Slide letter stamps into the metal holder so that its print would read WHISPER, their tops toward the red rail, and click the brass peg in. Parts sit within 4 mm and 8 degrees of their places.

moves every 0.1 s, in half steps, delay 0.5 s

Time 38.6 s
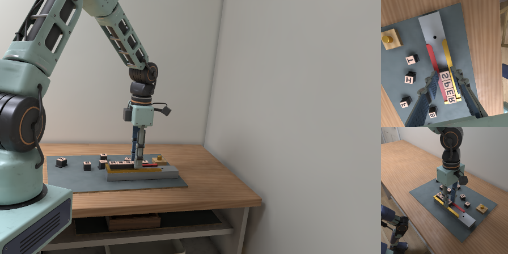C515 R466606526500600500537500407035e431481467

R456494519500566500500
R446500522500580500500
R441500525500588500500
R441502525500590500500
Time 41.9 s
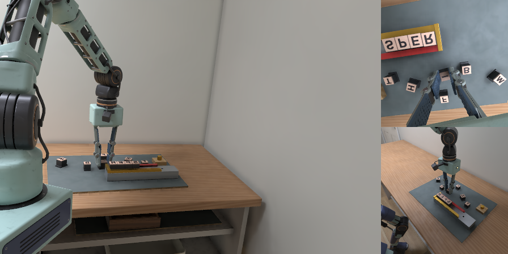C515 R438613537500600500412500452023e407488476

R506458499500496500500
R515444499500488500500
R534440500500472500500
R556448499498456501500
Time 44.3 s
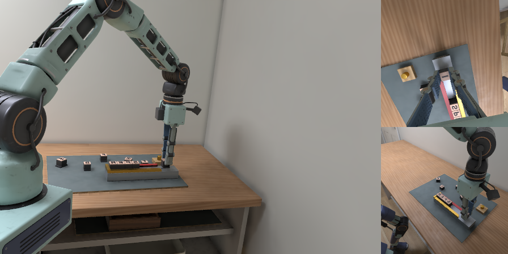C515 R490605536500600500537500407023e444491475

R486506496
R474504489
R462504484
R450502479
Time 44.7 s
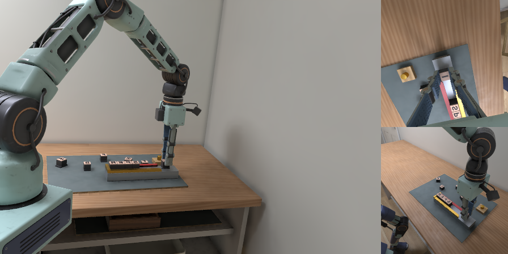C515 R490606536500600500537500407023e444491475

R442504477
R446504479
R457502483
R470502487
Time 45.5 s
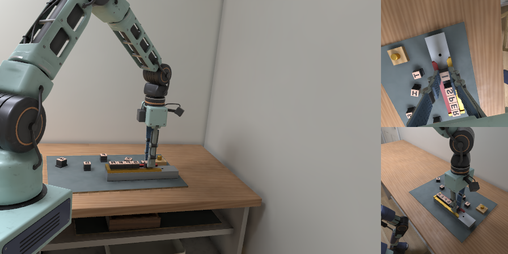C515 R476606530500600501537501407023e436485471

hold
R500502500500500500512
hold
hold
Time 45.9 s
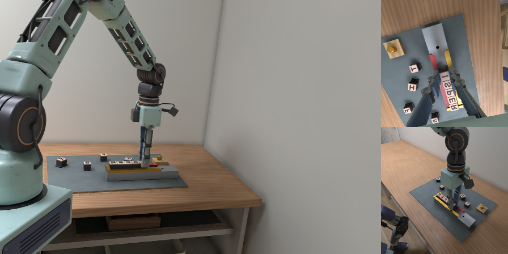C515 R472606528500600500537500407023e434483469

hold
R501498502
R501494502
R500488500
R500478500
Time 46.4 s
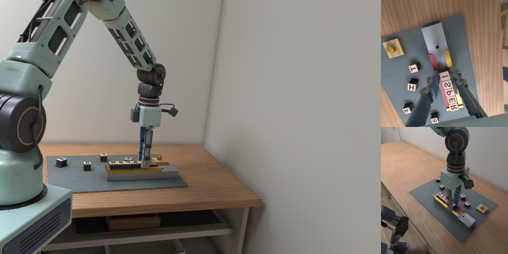C515 R472607528500600500537500407034e434483469

R499470503500496500500
R494470510498486501500
R485474519498472501500
R477484533500454500500
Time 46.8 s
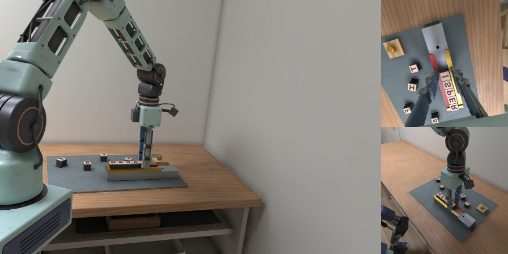C515 R472607528500600500537500407035e434483469

R468492547500436500500
R462500557500422500500
R459506563500414500500
R462516559500418500500
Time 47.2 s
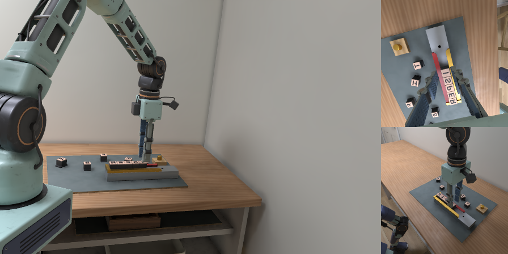C515 R471601529500600500541500409035e433481467

R465524553500430500500
R472532540500446500500
R482534526500464500500
R491528512500482500500
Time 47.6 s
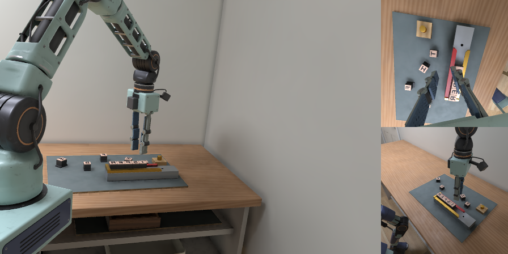C515 R466598537500600500571500430035e434483469

R498518505503494501500
R499508503503498501500
hold
hold
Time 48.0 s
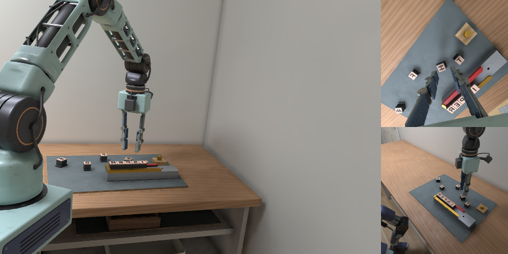C515 R457603550500600499599500483035e436490476

R500506500
R500512500
R500522500
R500526500
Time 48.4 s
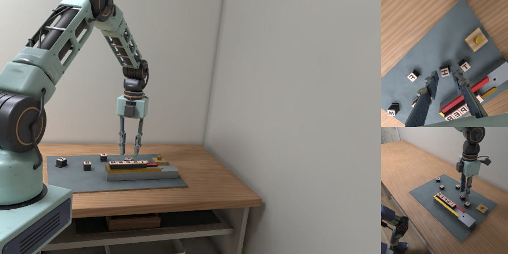C515 R456607551500600500600500492035e436492478

R500524500
R502516499
R500508500
R500502500
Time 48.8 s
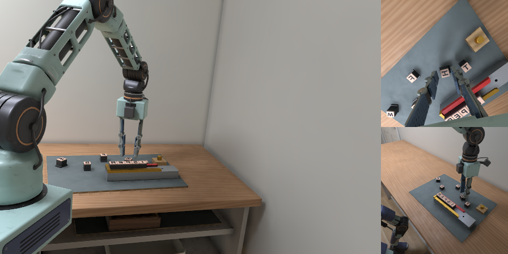C515 R456609551500600500600500492035e437493479

hold
hold
R500500500500500500478
hold
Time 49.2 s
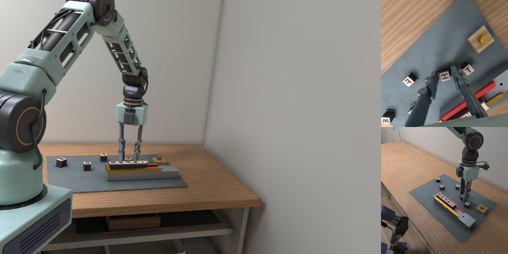C515 R456614551500600500600500492035e437495481

hold
hold
hold
hold
hold
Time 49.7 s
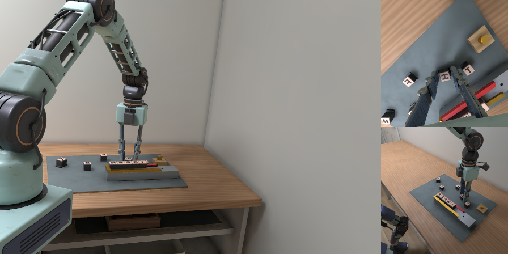C515 R456614551500600500600500492034e437495481

hold
R500494500
R500484500
R504466498500502500500
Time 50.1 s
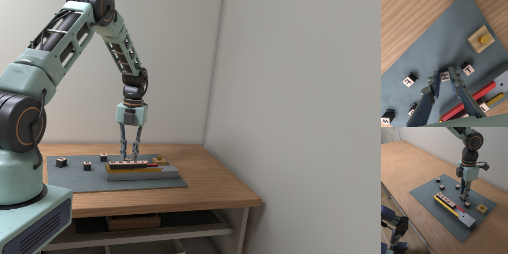C515 R456614551500600500600500492023e437495481

R507448496500506500500
R519440492500518500500
R533444485500532500500
R551458477500548500500
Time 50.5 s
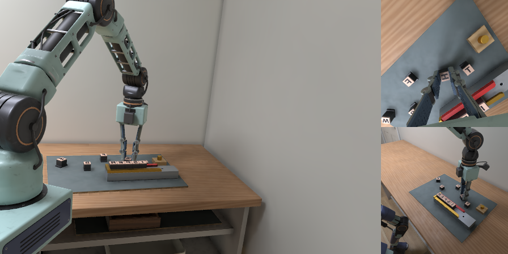C515 R456613551500600500600500492023e437495481

R569476467500562500500
R578494463500572500500
R584502462500578500500
R580508464500574500500
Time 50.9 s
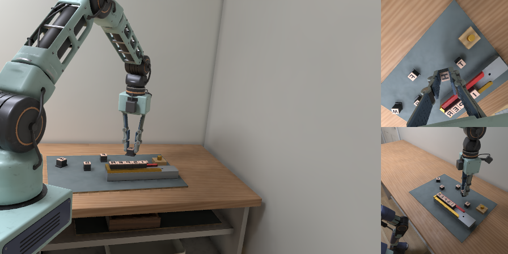C515 R459602550500600501599500483023e436490477

R572516466500566500500
R556524472499554498500
R541528480499540498500
R526526488499522498500
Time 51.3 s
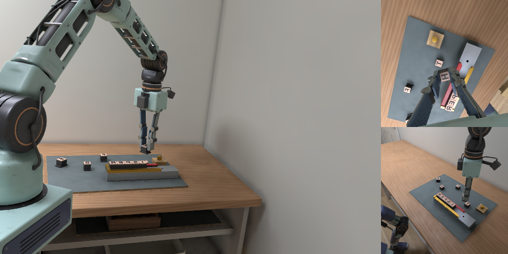C515 R472598544500600500584500445023e438488473

R512520496500510500500
R502510499
R500504500
hold
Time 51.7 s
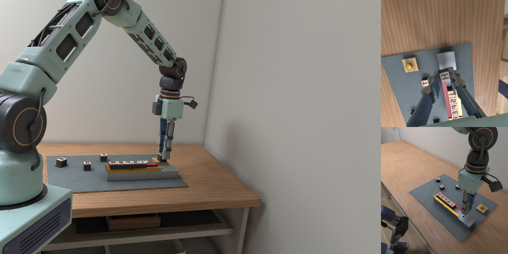C515 R488602537500600500544500410023e443490474

hold
R500504500
R497510499
R495512498
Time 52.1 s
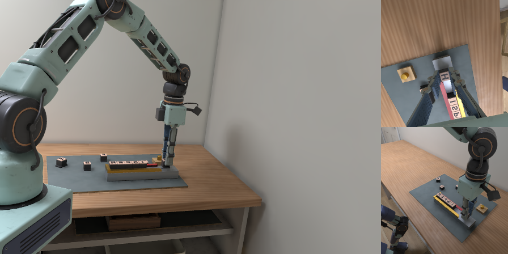C515 R491605536500600500537500407023e444492475

R494508497
R487504493
R476504490
R467504489
R460504485
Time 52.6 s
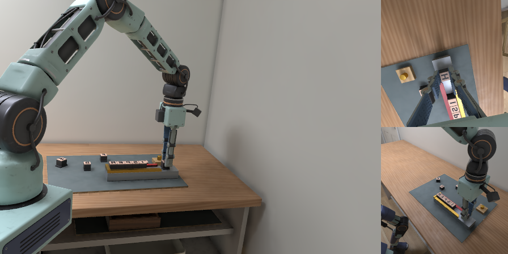C515 R490607536500600500537500407023e444492476

R459502483
R463504486
R474504489
R483502493
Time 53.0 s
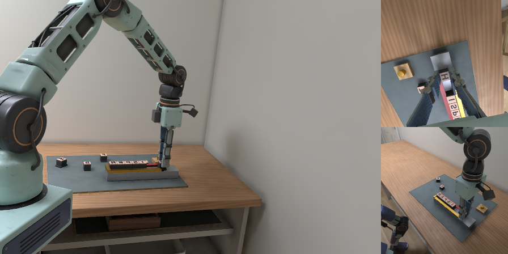C515 R488607534500600500537500407023e443491475

R489502497
hold
R499502498
hold
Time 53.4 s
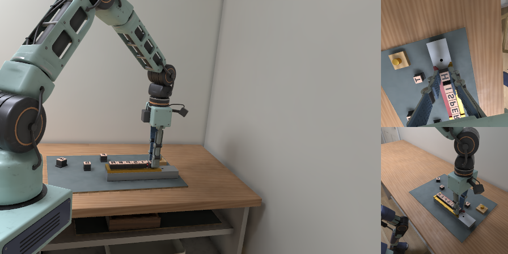C515 R479607531500600500537500407023e438487472

hold
R500502500500500500512
hold
hold
hold
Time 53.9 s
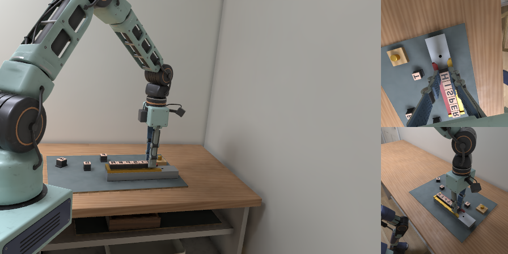C515 R477607530500600500537500407023e437486471

R502496499
R500492500
R500482500
R500472500
R491468500500492500500
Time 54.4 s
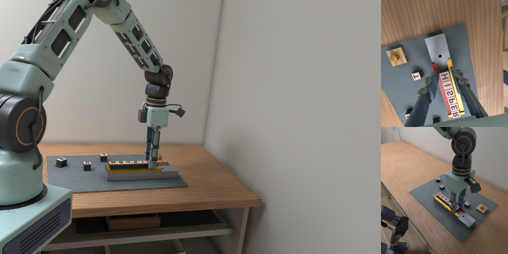C515 R477607530500600500537500407035e437486471

R476470502500478500500
R455478501500460500500
R433488502500440500500
R413496504500424500500
